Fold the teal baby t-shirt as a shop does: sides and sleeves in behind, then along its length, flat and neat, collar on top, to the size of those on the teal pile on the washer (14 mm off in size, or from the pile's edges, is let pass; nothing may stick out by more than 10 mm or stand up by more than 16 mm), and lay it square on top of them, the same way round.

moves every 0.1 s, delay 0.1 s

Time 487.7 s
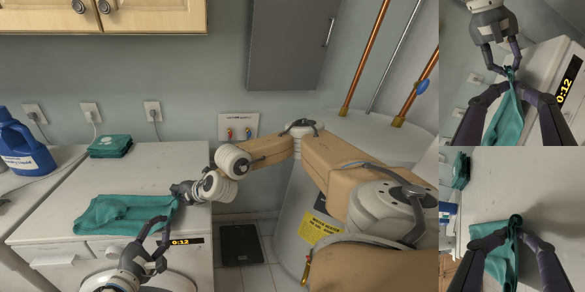C533 R466615354442566548571570491000t500492648i500509648e553555349 L463612327525513596549584476000t500508647i500491648e412599214 E455531

R495486499502500494500 L496492498504496489500e505506497
R495486498502500494500e474480501 L496493498504496489500
R494487499502500494500e475477499 L496493498503497490500
R494487499502500494500e477480497 L496492498503497490500
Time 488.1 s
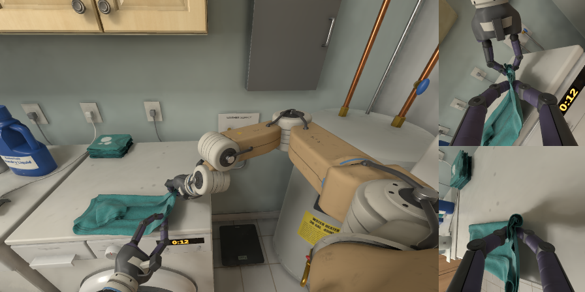C533 R464610355446568549576564493000t500492647i500509648e544548349 L461609327521505598563576482000t500508647i500491648e414601212 E455531

R494487498502500494500e479482498 L496492498503497489500
R494487498502499494500e481482496 L495492499503496488500e508506497
R493488498502499494500e481482495 L495492498502497488500e506508497
R493490498502500493500e481484494 L495494498501497487500e504509497
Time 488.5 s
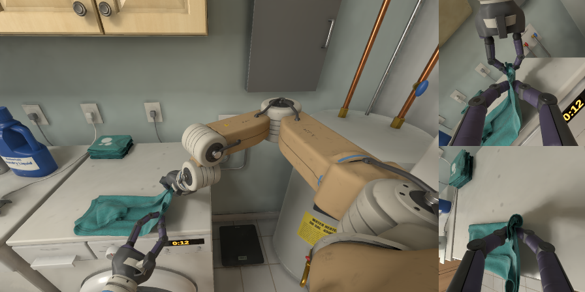C533 R462607355451571551581559495000t500492647i500509648e538543348 L460608327518499598573567487000t500508647i500491648e416603211 E455531

R492487498502500494500e481482493 L494491498501497487500
R492489498502499494500e483484493 L494492498500497487500
R492489498502499493500e483484492 L494492498500498487500
R492490498502499493500e482485491 L494492498500498486500
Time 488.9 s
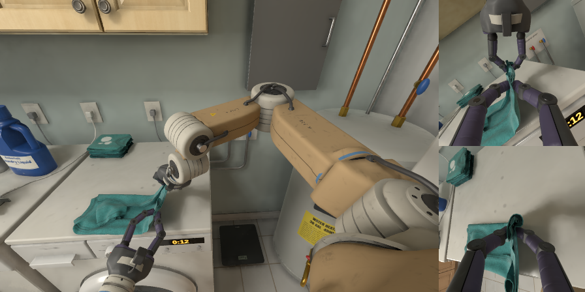C533 R459602355458574552586551498000t500492647i500509648e529533345 L457604327513496599586550491000t500508647i500491648e418606209 E455531

R491490497502499493500e482485490 L493492497500498486500
R490490497502499494500e482486489 L493491498500498487500
R490490497502499494500e482486488 L493492498500497487500
R490491498502499494500e482489488 L492491498501497486500
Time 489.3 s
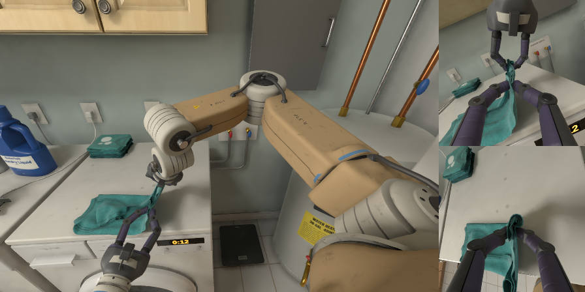C533 R455598355463576553590543500000t500492647i500509648e523528342 L454601326510495599594534493000t500508647i500491648e419607208 E455531

R490492498502499494500e483490488 L493492498501498487500
R494494498 L495495498500499492500
hold
hold
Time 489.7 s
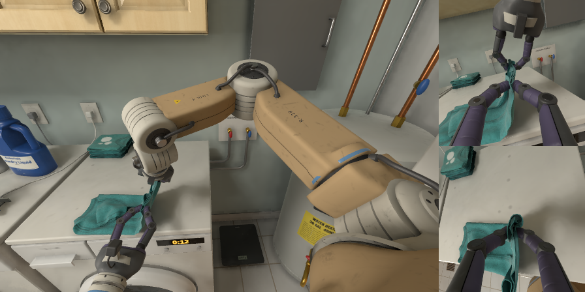C533 R452596354469578554593536502000t500492647i500509648e517524337 L451599326506493600598517496000t500508647i500491648e420608207 E455531

hold
hold
hold
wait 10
B502501500
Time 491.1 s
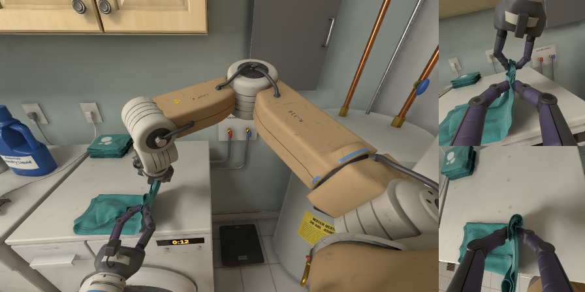C533 R452596354468578554593536502000t500493647i500509648e517524337 L451599326505493600598518496000t500508647i500491648e420608207 E455531

B508507500
L500499499500500499500 B517516500
R497499498 B526525499
B533532499
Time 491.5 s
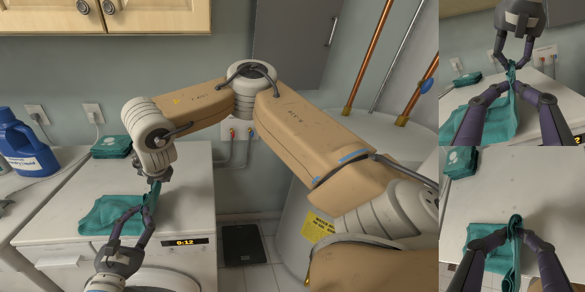C533 R451596354468578554593537502000t500493647i500509648e518524337 L450599326505493600598517496000t500508647i500491648e421608207 E455531

B539537500
B540537500
B538535499
L503497499 B535533499
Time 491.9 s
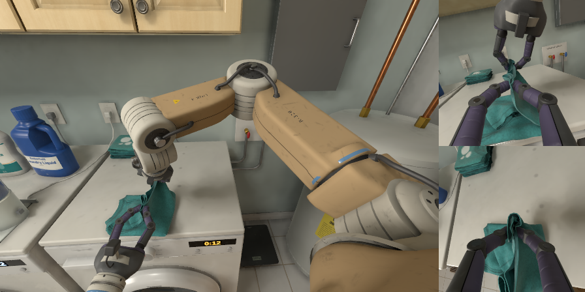C533 R452596354469578554593536502000t500493647i500509648e520524337 L451599326505493600598517496000t500508647i500491648e424608207 E455531

B528527500
B520519500
B510509500
hold
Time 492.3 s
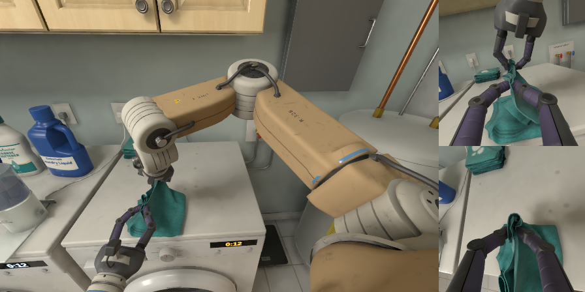C533 R453596354469578555593536502000t500493647i500509648e520523337 L452599326506493600599517496000t500508647i500491648e423608207 E455531

hold
hold
hold
hold
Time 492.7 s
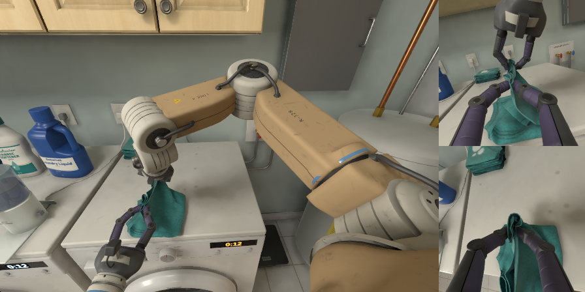C533 R452596354468578554593536502000t500493647i500509648e517523337 L451599326505493600598517496000t500508647i500491648e420608207 E455531

hold
hold
hold
hold
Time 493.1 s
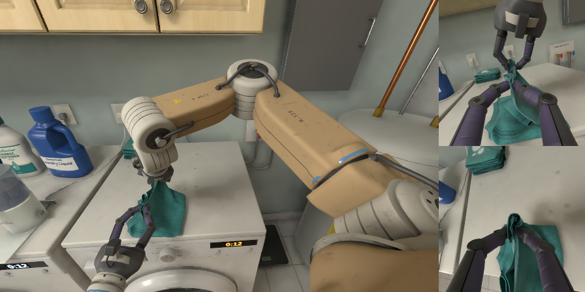C533 R452596354468578554593536502000t500493647i500509648e517524337 L451599326505493600598517496000t500508647i500491648e420608207 E455531

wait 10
R500499499 L500499499500500499500
R498501499501499497500 L498500499500500494500
R495503498503498493500e485497490 L496502499500500488500
R493504498503498491500e481495486 L495504498499499484500
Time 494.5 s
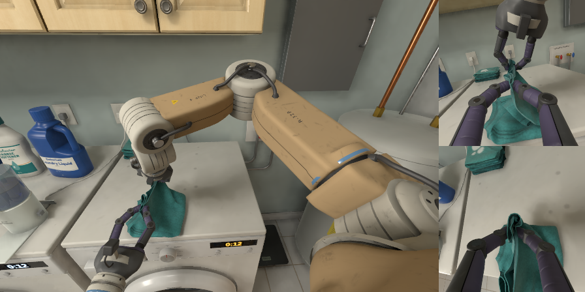C533 R451597354470578555594534503000t500493647i500509648e516524337 L450599326505493600599511496000t500508647i500491648e421608207 E455531

R493503498503498491500e481496485 L495504498499499484500
R494504498503498492500e481498485 L496504499499499484500
R494504498504497492500e481499485 L496504499499499484500
R494505499504497491500e481500484 L496504499499499484500
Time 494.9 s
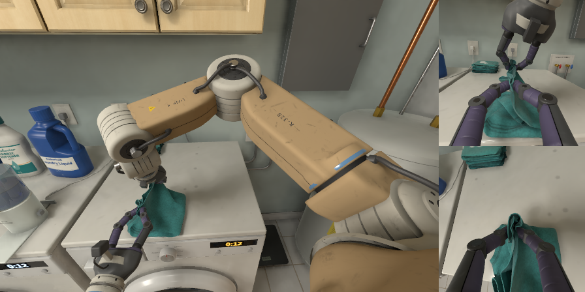C533 R449599354478579557597521507000t500493647i500509649e509522331 L448601326502494600599488497000t500508647i500491648e423610205 E455531

R494506499503498491500e482502484 L495505499500499484500
R495506499503498492500e482503484 L495506499499499484500
R495505498503497492500e482503483 L496505499499499484500
R495505498504495492500e484502483 L496505499499499485500
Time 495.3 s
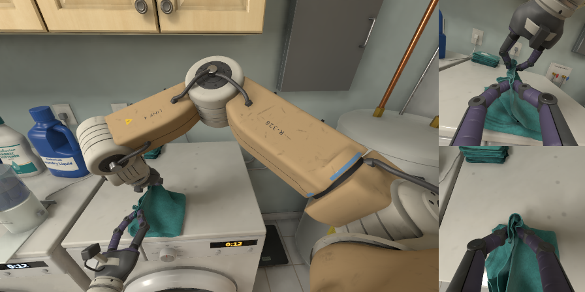C533 R446602355487579561599507512000t500493647i500509649e500522323 L446604326500496600593463499000t500508647i500491648e427612204 E455531

R495506498504494492500 L496506499499499485500
R495507499504494492500 L496506499498499485500
R495508499504495492500 L496507499498499485500
R495508499504494492500 L496507500498499485500
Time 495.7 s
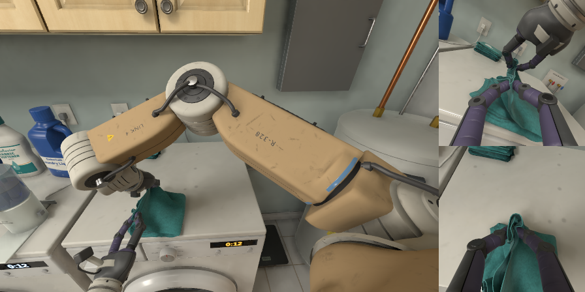C533 R444605355491577563598496519000t500493647i500509649e495524319 L444607326498498600584446501000t500508647i500491648e429613203 E455531

R496507498504494492500 L496507500498499485500
R496508499504494492500 L496507499498498485500
R496508499503495493500 L497507499499498486500
R498504499502496496500 L498504499499499491500
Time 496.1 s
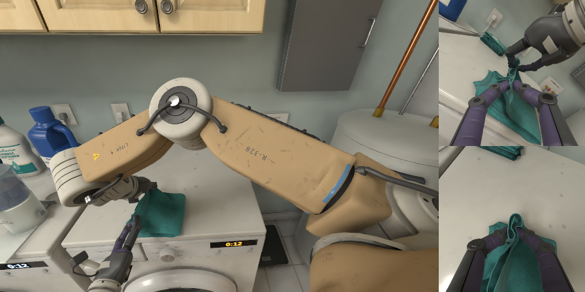C533 R442609355494574567595483527000t500493647i500509649e490528314 L442611327496502600570429504000t500508647i500491648e431614202 E455531

hold
hold
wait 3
R501499500 L501498500
hold
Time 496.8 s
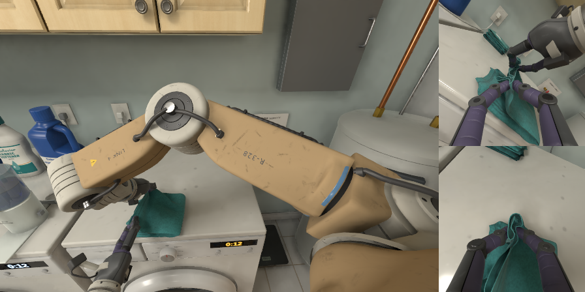C533 R441610355494574567594481529000t500493647i500509649e489530312 L442612327495503600566425505000t500508647i500491648e433614201 E455531

L501499500
hold
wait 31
R501499499500500499500 L500499500500500499500
R500500500501499498500 L499500500500500497500
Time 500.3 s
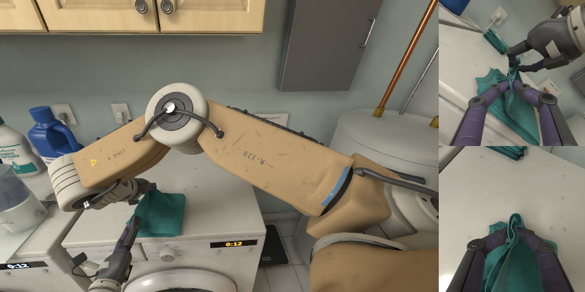C533 R441610355495574567594480529000t500493647i500509649e489530312 L442612327496503600566425505000t500508647i500491648e433614202 E455531

R499502500501498497500 L498502501500500496500
R499503499501497496500 L497503501500500495500
R500504499501497495500 L497503501501501494500e505501500
R500504499502497495500 L498503500500501494500
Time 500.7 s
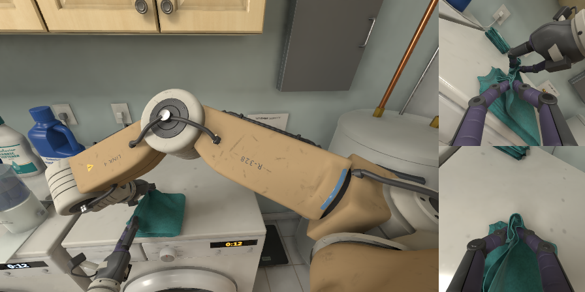C533 R441611355496573568592476532000t500493647i500509649e488531311 L441613328496503600561421505000t500508647i500491648e433614202 E455531

R500504499502496496500 L497504500500500495500
R500504499502496496500 L497504499500499495500e507502500
R500504500502496496500 L498504499499499494500e511502500
R500504499501496496500 L499503499499499494500e511502500
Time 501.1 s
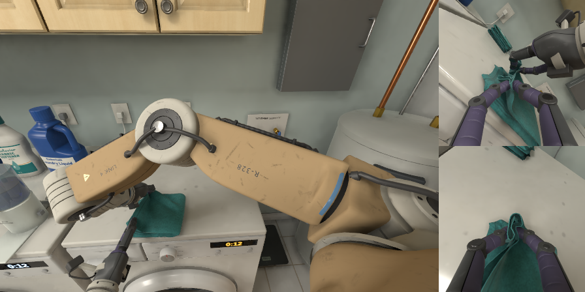C533 R440614355497572569588469536000t500493647i500509649e486534309 L439615328496503600555417505000t500508647i500491648e435615201 E455531

R500504499501495496500e498511501 L498504498499498494500
R500505499502495496500 L498504498499498494500e509502500
R500504499502496496500 L498503498499498495500e510501500
R500503498501496497500 L499503497499499496500
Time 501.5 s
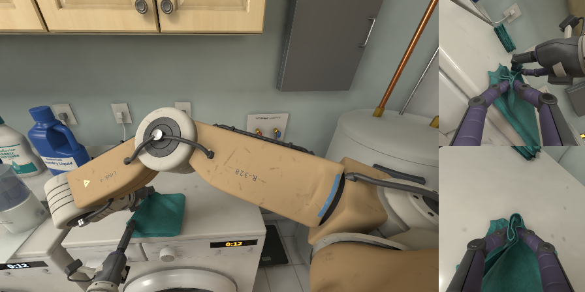C533 R439616355497570571583462541000t500493647i500509649e485538308 L438618327494506600547412508000t500508647i500491648e441616201 E455531

R501501498 L500502497499499497500
hold
hold
hold
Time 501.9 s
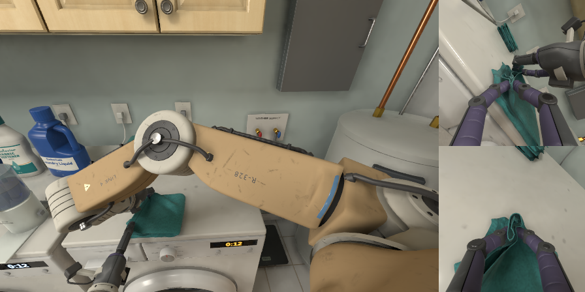C533 R439617355497570571582461543000t500493647i500509649e485538308 L438619327493507600544411509000t500508647i500491648e442616200 E455531

L500497501t500481490i500528484e503500503
L500496501t500490495i500516492e505500504
L501495501t500504498i500499497e504499503
L501495500t500504499i500498499
L502495499t500509499i500492499
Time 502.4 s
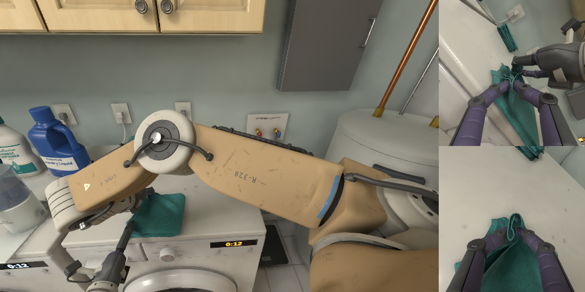C533 R439617355497570571582461543000t500493647i500509649e485538308 L438618327493507600544411509001t500509646i500491647e443616201 E455531

hold
L499497497t500504500i500496500
L497498494e501502497
L496498491e503502494
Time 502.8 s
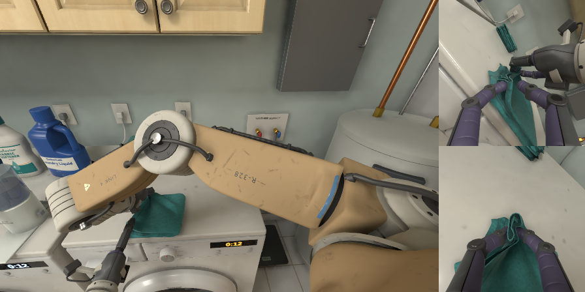C533 R439617355497570571582461543000t500493647i500509649e485538308 L437617327493507600544411509016t500517646i500484646e444617200 E455531

L495498490t500499500e503502493
L495498489e500502492
L495499488
L497498486
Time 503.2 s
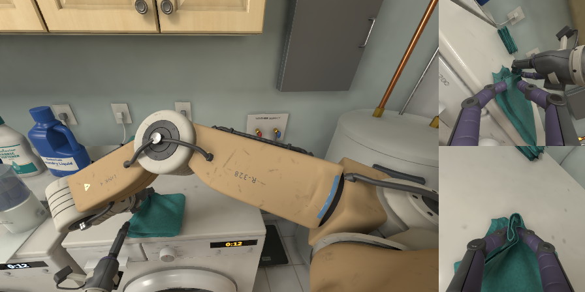C533 R439617355497570571582461543000t500493647i500509649e485538308 L435617323493507600544411509015t500516646i500484646e445618196 E455531

L498496485
L499495483
L501494484
L502495489
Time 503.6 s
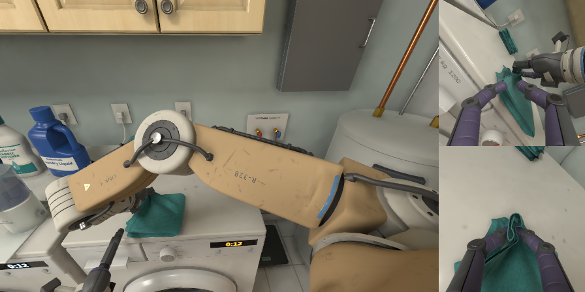C533 R439617355497570571582461543000t500493647i500509649e485538308 L434615316493507600544411509015t500516646i500484646e444619190 E455531

hold
L501499499
hold
hold
hold
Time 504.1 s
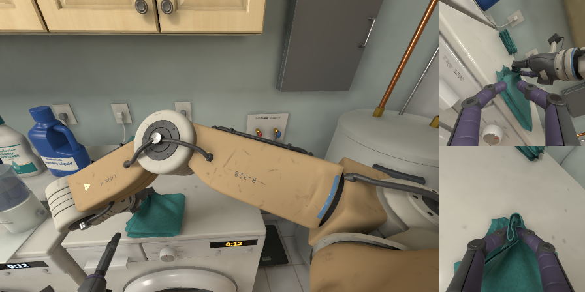C533 R439617355497570571582461543000t500493647i500509649e485538308 L434615315493507600544411509015t500516646i500484646e445619189 E455531

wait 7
R499499500501501501500e499508500
R498500501501502502500t500522488i500466480e499510500
R497500500t500515491i500475486e499509499
R497499499t500505496i500488494e498506497
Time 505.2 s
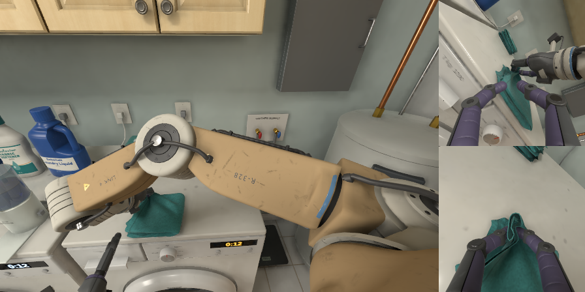C533 R439617355497570571583462541000t500493647i500509649e485540308 L434615315493507600544411509015t500516646i500484646e445619189 E455531

R497499498t500492499i500505498e497505494
R497500498t500496499i500502498e497507496
R497501498500500501500t500491500i500508499e499509498
R497500499500500502500t500495500i500506500e499507500
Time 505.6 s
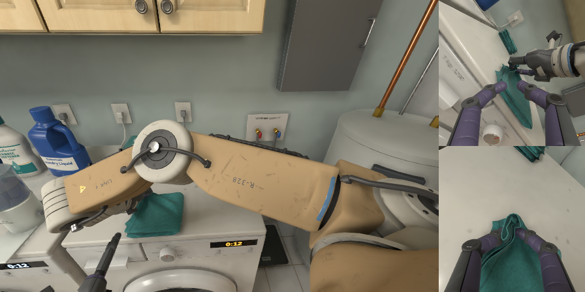C533 R437617355497570572583462541007t500487646i500511646e484542307 L434615315493507600544411509015t500516646i500484646e445619189 E455531

R497500499501501503500t500497500i500504500e500507499
R496500499501501504500e499507499
R495500498500501504500
R495499499500501504500
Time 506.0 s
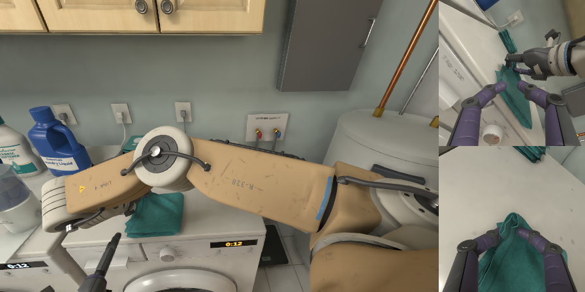C533 R435618354495569572585465540016t500483646i500516646e484544306 L434615315493507600544411509015t500516646i500484646e445619189 E455531

R496497499500501504500
R496496499500501505500
R496492500501501505500
R498489500501501504500
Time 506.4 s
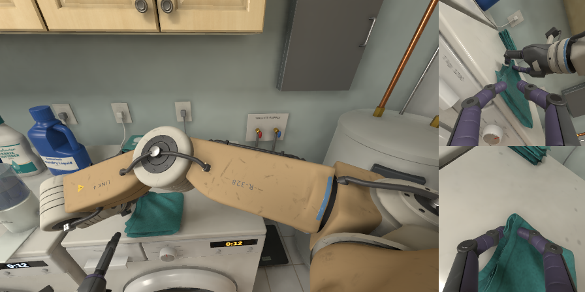C533 R432617354491569572588471538017t500483646i500516646e484543306 L434614315493507600544411509015t500516646i500484646e445619189 E455531

R500484499500501503500
R502481499500500502500
R506477499
R509477499500500501500
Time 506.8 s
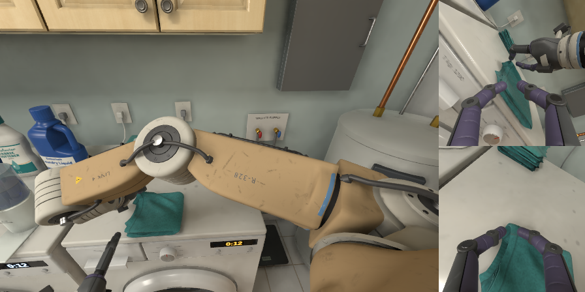C533 R431611354489568573589474537017t500483646i500516646e485538309 L434614315493507600544411509015t500516646i500484646e445619189 E455531

R507484499e505492508
hold
hold
hold
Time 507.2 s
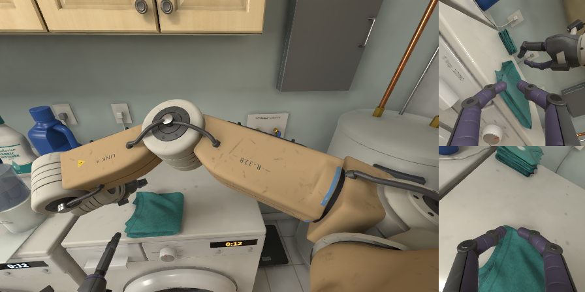C533 R433606354489568573589475537017t500483646i500516646e487536311 L434615315493507600544411509015t500516646i500484646e444619189 E455531

hold
R503499500500501500500t500499500i500501500
R504501501500502501500
R505502501500503503500
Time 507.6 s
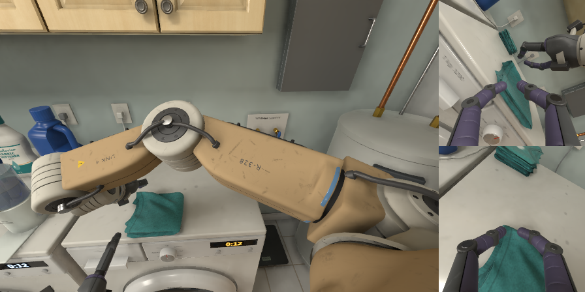C533 R434607354490568573590475536018t500482646i500517646e487536311 L434615315493507600544411509015t500516646i500484646e445619189 E455531

R506502501500503503500
R506502502500503503500
R506503502500504503500e500501500
R505503501500504503500e500501499
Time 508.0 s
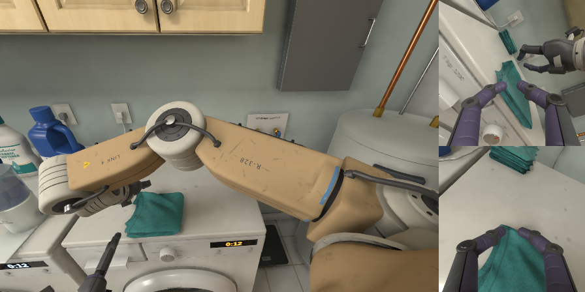C533 R435608355490567573592479532018t500482646i500517646e487537312 L434615315493507600544411509015t500516646i500484646e445619189 E455531

R505502501500503503500e499501500
R505502501500503503500e501502502
R504502501500504503500e499505500
R503504501500506504500e497508497
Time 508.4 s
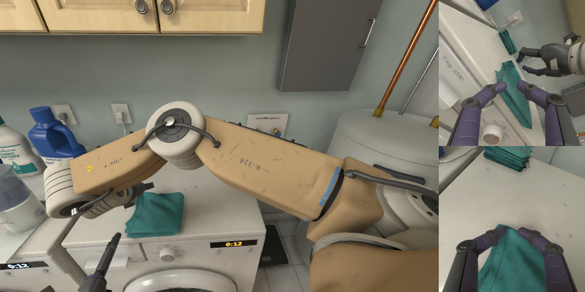C533 R437610356491567574595483528018t500482646i500517646e488536312 L434615315493507600544411509015t500516646i500484646e445619189 E455531

R502505500500506505500e497508497
R502505500500506505500e498507497
R502504500500507506500
R502504501500509508500
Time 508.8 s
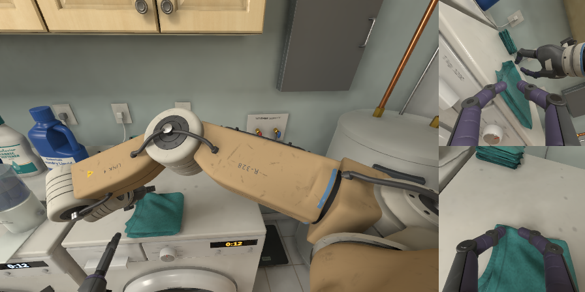C533 R437612356493566574598490518018t500482646i500517646e487540311 L434615315493507600544411509015t500516646i500484646e445619189 E455531

R502504501500510509500
R503504501500507506500
R503503502
R504503503
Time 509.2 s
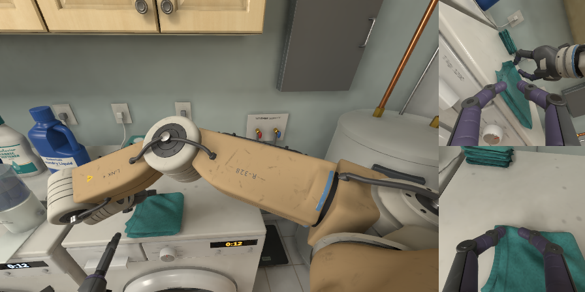C533 R438614357495566575600499508018t500482646i500517646e486542311 L434615315493507600544411509015t500516646i500484646e445619189 E455531

R504503503
R504503502
R504503501
R504503501
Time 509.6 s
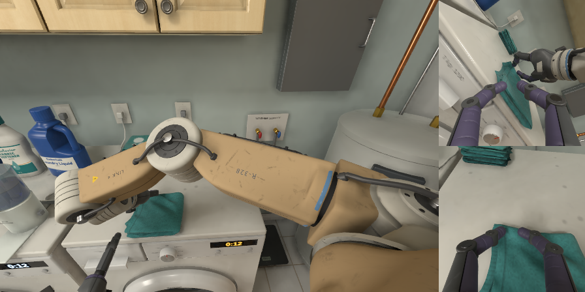C533 R439617358495566575600499508018t500482646i500517646e487543312 L434615315493507600544411509015t500516646i500484646e445619189 E455531

R505503501
R505504500
R504504499
R503503499
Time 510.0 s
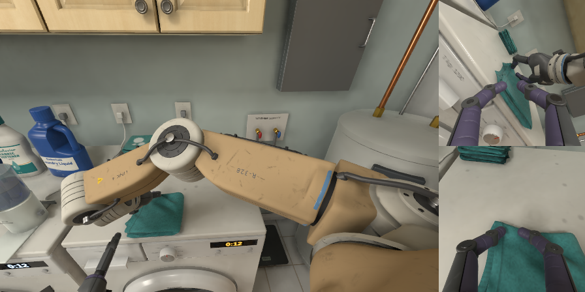C533 R440619359495566575600499508018t500482646i500517646e487544313 L434615315493507600544411509015t500516646i500484646e445619189 E455531

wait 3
Rt500499500i500501500
R501500499
R501501499
R501501500
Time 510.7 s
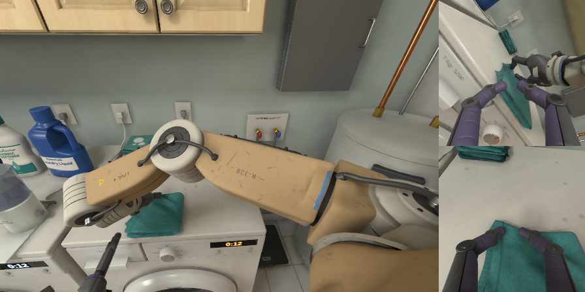C533 R441619359495566575600499508019t500481646i500517646e487545313 L434615315493507600544411509015t500516646i500484646e445619189 E455531

R501501500
R501501500
R502501499
R502501499
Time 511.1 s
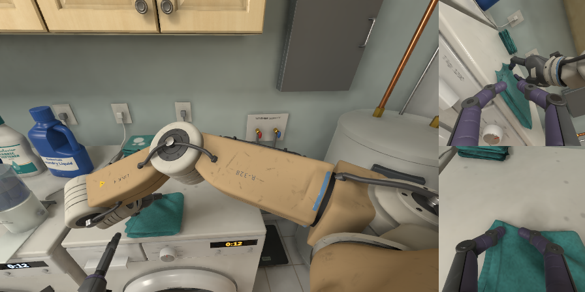C533 R441621359495566575600499508020t500481646i500518646e487546313 L434615315493507600544411509015t500516646i500484646e445619189 E455531

hold
R501501500
hold
R501501499i500501501
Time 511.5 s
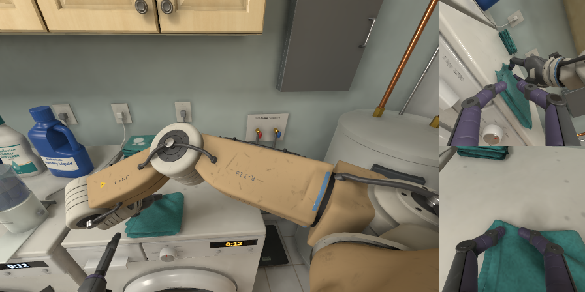C533 R441621359495566575600499508019t500481646i500517646e487546313 L434615315493507600544411509015t500516646i500484646e445619189 E455531

hold
R501501499
Ri500501501
R501501500
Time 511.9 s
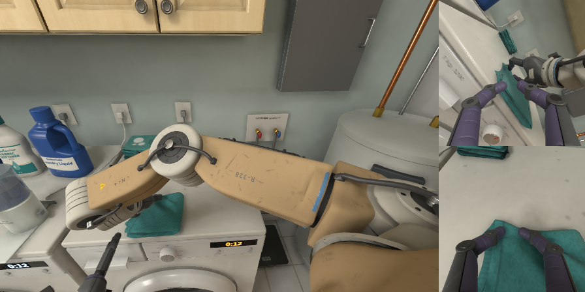C533 R441622359495566575600499508020t500481646i500518647e487547313 L434615315493507600544411509015t500516646i500484646e444619189 E455531

Ri500501500
Rt500500501
R501499499
hold
R501499500
Rt500499500
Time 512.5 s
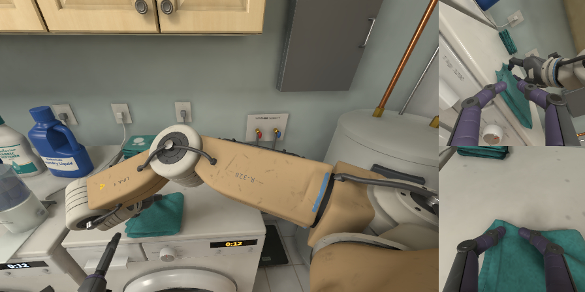C533 R440622359495566575600499508019t500482646i500518647e487546313 L434615315493507600544411509015t500516646i500484646e444619189 E455531

hold
hold
R502496499t500499500 L504497499499502505500t500501500i500499500
R502492499 L507495499498504510500t500502500
R501488500 L509494499497505512500
